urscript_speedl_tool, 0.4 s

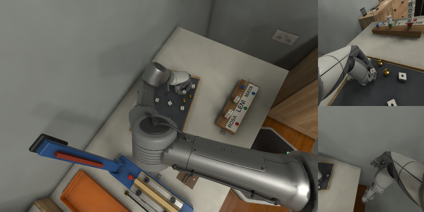R 186 317 532, 0 100 0, -64 0 77, 104, tips 9 -10 133, 25 112 135, 7 113 135, -11 113 131. L 29 755 351, 7 99 -12, -88 0 -47, 5, tips 16 -34 134, 17 -62 135, 7 -47 79, -10 -43 70. Camera 778, -12 93 34, 99 13 0

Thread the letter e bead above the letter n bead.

speedl(in_tool([0.000, 0.000, 0.000, 0.00, 0.00, 0.00]), a=5) # right
rq_move(0) # right
set_thumb([0.000, 0.000, 0.000]) # right
set_index([0.000, 0.000, 0.000]) # right
set_middle([0.000, 0.000, 0.000]) # right
set_ring([0.000, 0.000, 0.000]) # right
speedl(in_tool([0.022, -0.012, -0.070, -0.03, 0.00, 0.25]), a=5) # left
rq_move(255) # left
set_thumb([0.003, -0.005, -0.001]) # left
set_index([0.001, 0.003, 0.002]) # left
set_middle([0.000, 0.000, -0.005]) # left
set_ring([0.000, 0.000, -0.006]) # left
